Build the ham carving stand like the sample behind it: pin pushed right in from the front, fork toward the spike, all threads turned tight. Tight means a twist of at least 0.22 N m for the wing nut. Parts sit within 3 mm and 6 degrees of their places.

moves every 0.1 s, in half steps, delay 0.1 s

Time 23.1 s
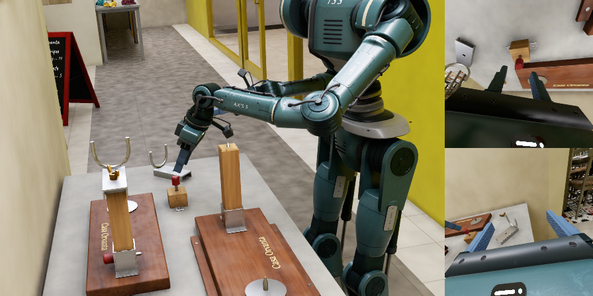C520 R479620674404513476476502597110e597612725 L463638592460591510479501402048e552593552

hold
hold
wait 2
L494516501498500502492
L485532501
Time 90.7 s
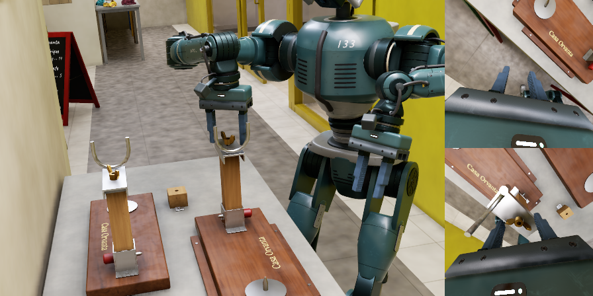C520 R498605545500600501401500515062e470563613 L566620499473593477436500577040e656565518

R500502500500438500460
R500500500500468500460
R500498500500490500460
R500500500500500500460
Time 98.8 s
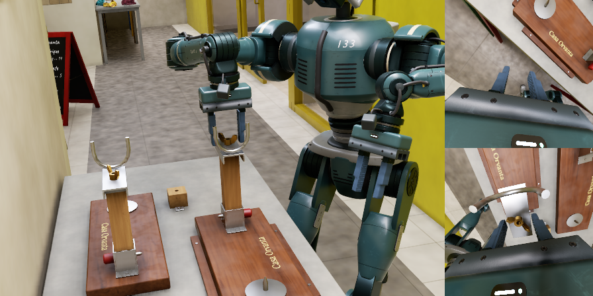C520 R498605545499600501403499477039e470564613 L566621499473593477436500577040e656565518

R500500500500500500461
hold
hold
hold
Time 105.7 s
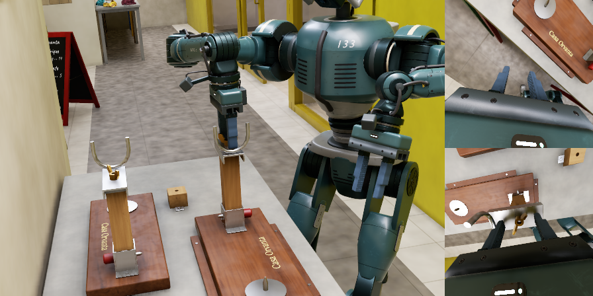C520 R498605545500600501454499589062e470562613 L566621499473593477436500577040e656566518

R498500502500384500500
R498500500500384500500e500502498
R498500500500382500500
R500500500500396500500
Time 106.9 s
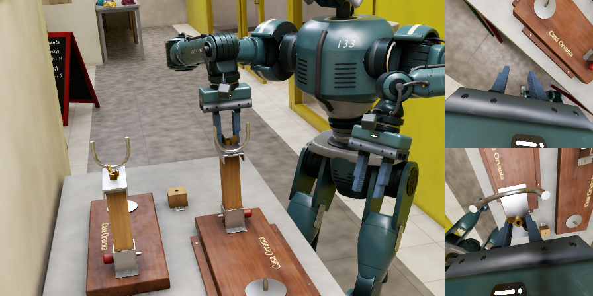C520 R498605545499600501403499477020e470564613 L566621499473593477436500577040e656565518

hold
hold
hold
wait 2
R500500500500526500500
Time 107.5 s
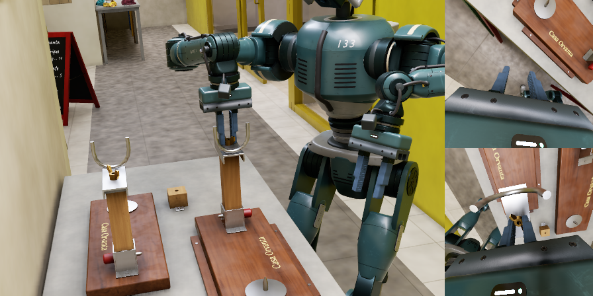C520 R498605545499600501403499476016e470564613 L566621499473593477436500577040e656565518

R500500500500556500500e499490504
R500500498500586500500
R500500498500606500500
R502500498500616500500
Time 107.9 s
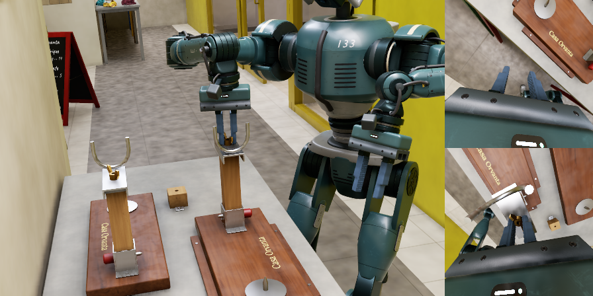C520 R498605545499600501402499521016e470563613 L566621499473593477436500577040e656565518

R502500498500618500500e499494504
R500500498500616502500
R500500498500618502500
R500500498500620502500e502490500
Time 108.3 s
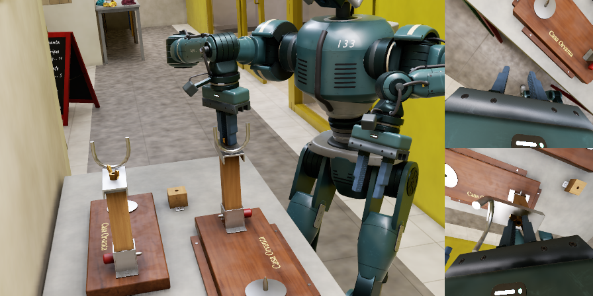C520 R498605545499600501460499592016e470562613 L566621499473593477436500577040e656565518

R500500498498618500500
R498500498498618500500
R498500498500618500500e499492504
R498500498500618500500
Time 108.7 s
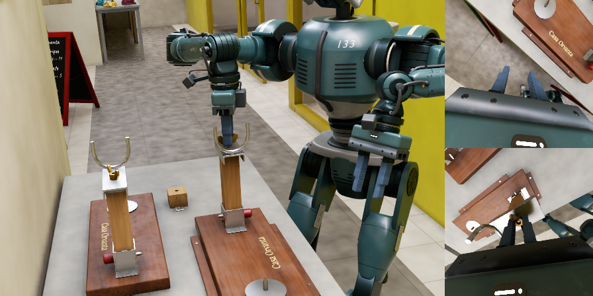C520 R498605544500600500532500595016e470560613 L566620499473593477436500577040e656565518

R498500498500618502500
R498500500500616502500e502490500
R498500500500618500500
R498500500500618500500
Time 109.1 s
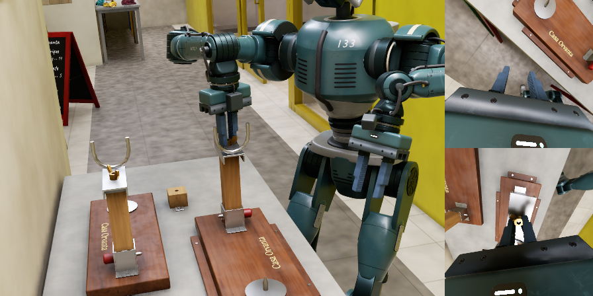C520 R498605544499600500592500540016e470559613 L566621499473593477436500577040e656565518

R498500502500618500500e502486502
R498500502500618500500
R498500502500618500500
R498500502500620500500
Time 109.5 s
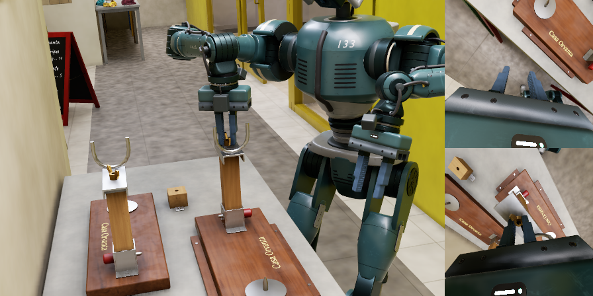C520 R497605544500600500585501448016e471557614 L566621499473593477436500577040e656566518

R498500502500618500500e502484502
R500500502500618500500
R500500502500618502500
R500500502502618500500e504486501
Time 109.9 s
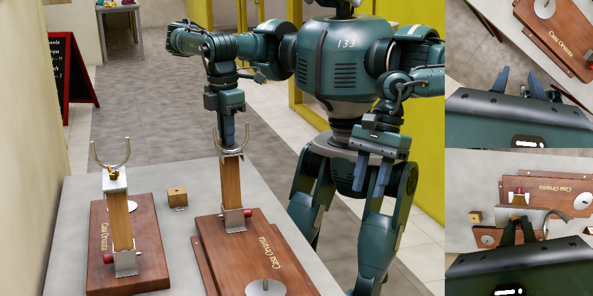C520 R497605545499600500518500402016e471554615 L566621499473593477436500577040e656565518

R500500500500618500500
R502500500500618500500
R502500500500612502500e506484501
R502500500500590500500
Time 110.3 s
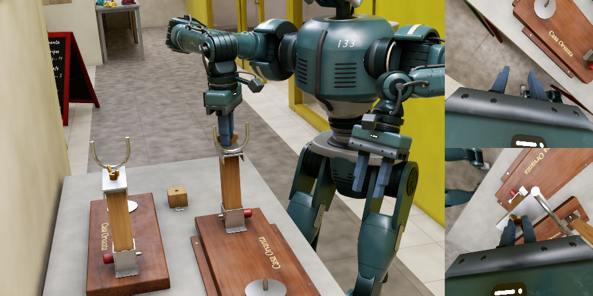C520 R497605545500600501447500415016e472551615 L566621499473593477436500577040e656565518

R500500500500562500500
R500500500500532500500
hold
hold
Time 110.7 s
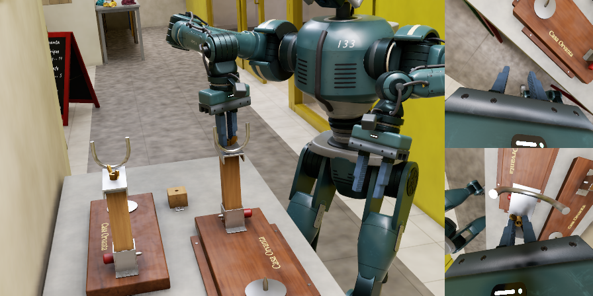C520 R497605545500600501419500441016e472550615 L566621499473593477436500577040e656565518

R500500500500500500514
hold
hold
hold
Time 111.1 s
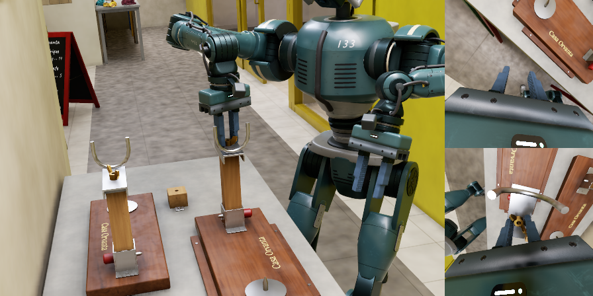C520 R498605545500600501419500441030e472550615 L566621499473593477436500577040e656565518

R500500500500494500532
R500500500500474500500
R498500500500450500500
R498498500500422500500
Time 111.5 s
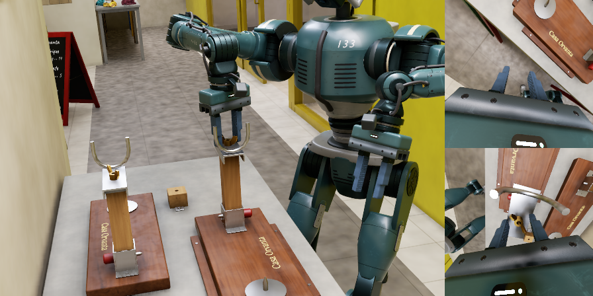C520 R497605545499600501427500432052e472551615 L566621499473593477436500577040e656565518

R498498500500400500500e498506500
R498498500500390500500
R500498498500388500500
R500500498500388500500
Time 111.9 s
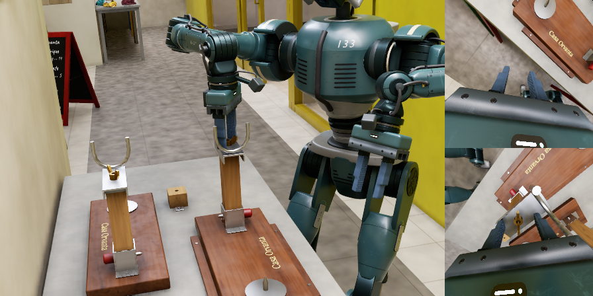C520 R497605545499600501488500401062e471553615 L566620499473593477436500577040e656565518

R500502498500388500500e498510498
R500500500500388500500
R500500500500388500500
R500500498502388500500
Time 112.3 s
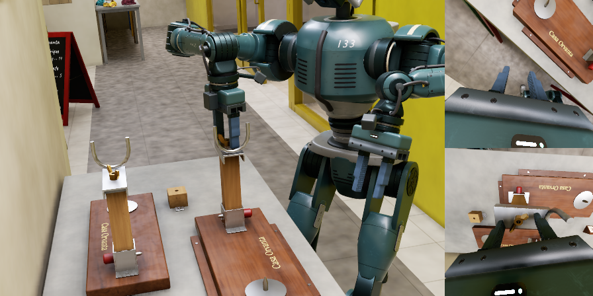C520 R497605544499600500563501422062e470556614 L566621499473593477436500577040e656565518

R500500498502386500500e500506498
R502500498500388500500
R502500500500388498500
R500502500500388498500e501506496
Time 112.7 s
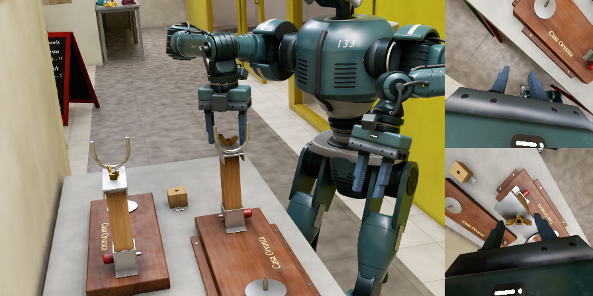C520 R498605544499600500600501492062e470558614 L566621499473593477436500577040e656565518

R500500498500392500500
R502500500500414500500
R502498500500442500460
R500500500500470500460
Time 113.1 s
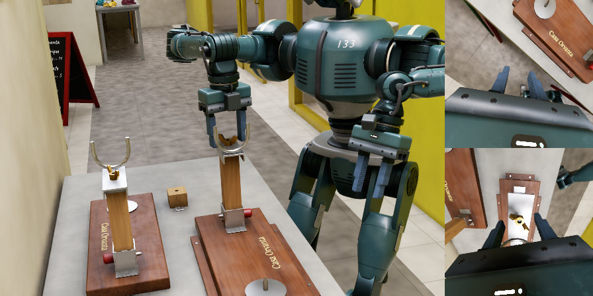C520 R498605544500600501582500557062e470559613 L566621499473593477436500577040e656565518

R500500500500490500460
R500500500500500500460
R500500500500500500460
R500500500500500500466
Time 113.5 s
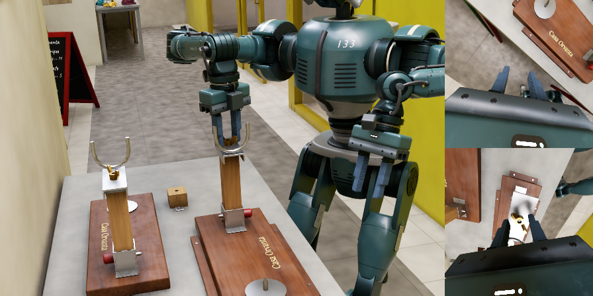C520 R498605544500600501577500563030e470559613 L566621499473593477436500577040e656565518

hold
hold
hold
hold
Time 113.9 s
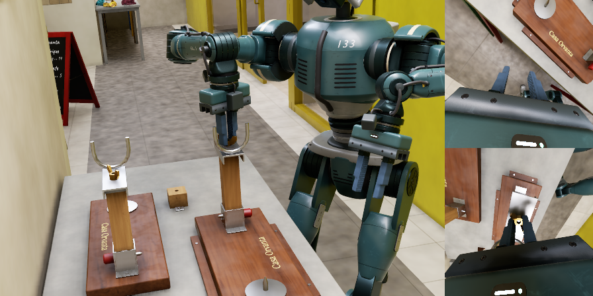C520 R498605544500600501577500563016e470559613 L566621499473593477436500577040e656565518

R500500500500524500500
R498500500500552500500
R498500500500582500500
R498500500500600500500e502488500
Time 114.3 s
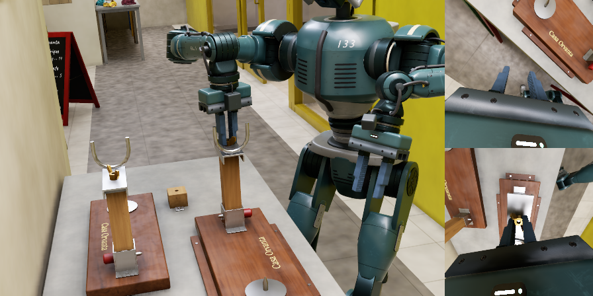C520 R498605544500600501594500535016e470559613 L566621499473593477436500577040e656565518

R498500500500608502500
R498500500500610502500
R498500502500612502500e502488500
R498500502500606500500
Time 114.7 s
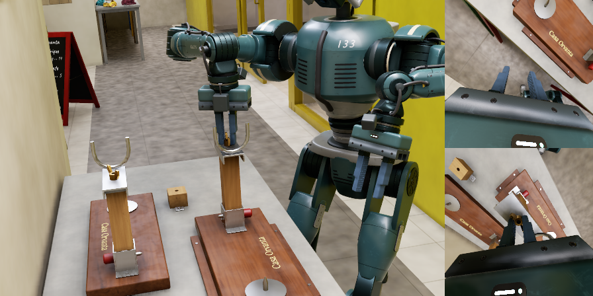C520 R497605544499600501587501450016e471557614 L566620499473593477436500577040e656565518

R498500502500584500500
R498500500500560500500
R498500500500534500500
hold
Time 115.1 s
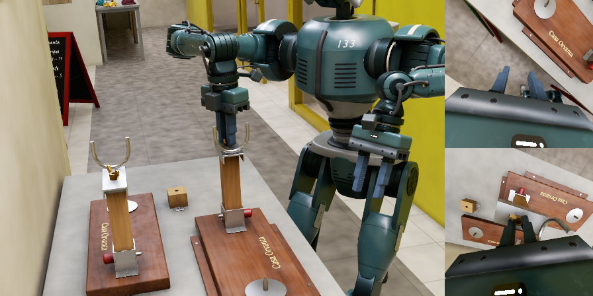C520 R497605544500600501565501424017e471556614 L566621499473593477436500577040e656565518

hold
R498500500500504500523
hold
hold
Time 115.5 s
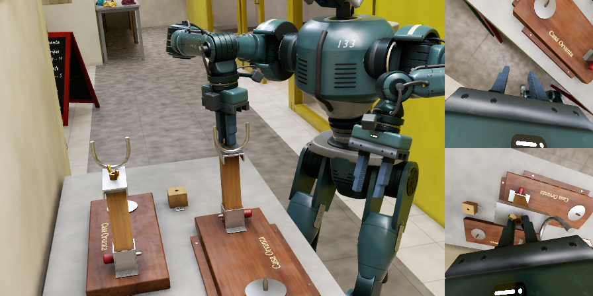C520 R497605544499600501564501423033e471556614 L566621499473593477436500577040e656565518

hold
hold
hold
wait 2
R500482500
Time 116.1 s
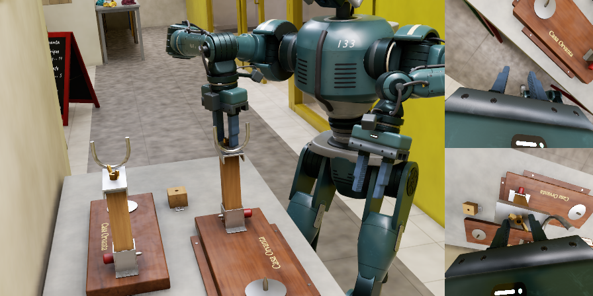C520 R497605544500600501563501422040e471556614 L566621499473593477436500577040e656565518

R502462502
R506444513496492501500e499466516
R510440531491484504500
R516450556484470507500
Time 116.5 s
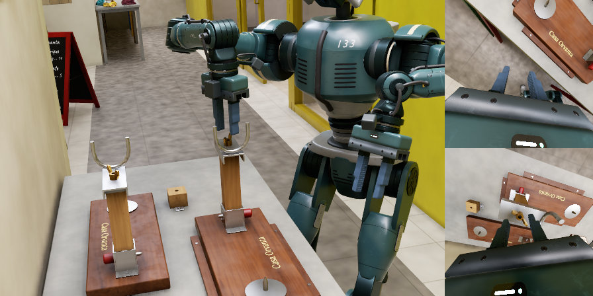C520 R498595547498600498567499426040e470550617 L566621499473593477436500577040e656565518

R522466574480456510500
R524480584477450512500
R526486587479450514530
R525490582480454517500
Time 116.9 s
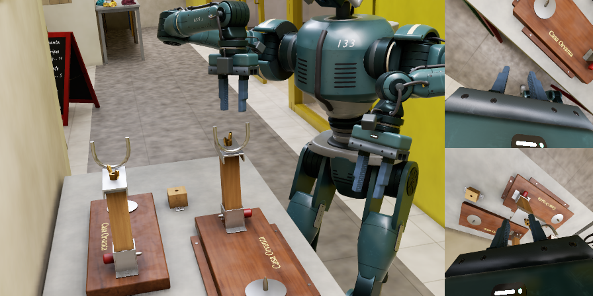C520 R504589566492597479590497456045e462549634 L566621499473593477436500577040e656565518

R524494576483460515500e483496568
R519496559490474510500
R512498541497488506500
R506500522500496500500
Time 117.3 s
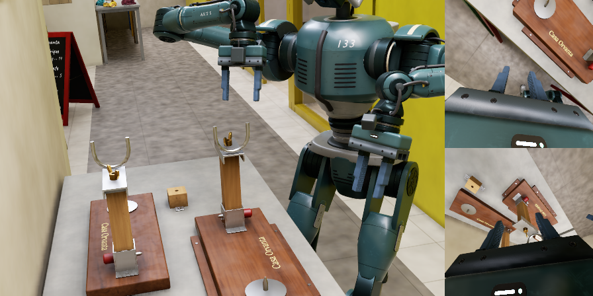C520 R507588577490595471596501471070e459548644 L566620500473593477436500577040e656565518

R504500511
hold
hold
hold
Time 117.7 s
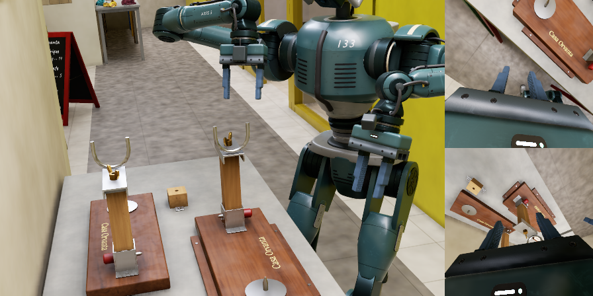C520 R507588578491595471596501471070e459549645 L566621499473593477436500577040e656565518

hold
hold
hold
hold
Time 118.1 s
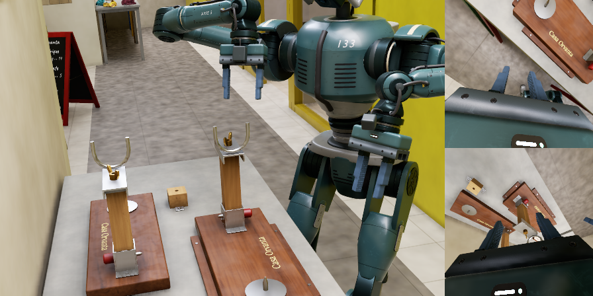C520 R507588578491595471596501471070e459549645 L566621499473593477436500577040e656565518

hold
hold
hold
hold
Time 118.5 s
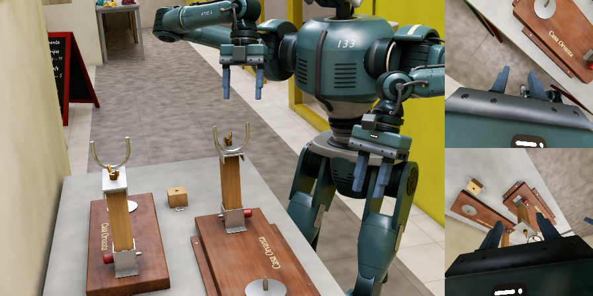C520 R507588578491595471596501471070e459549645 L566621499473593477436500577040e656565518

done
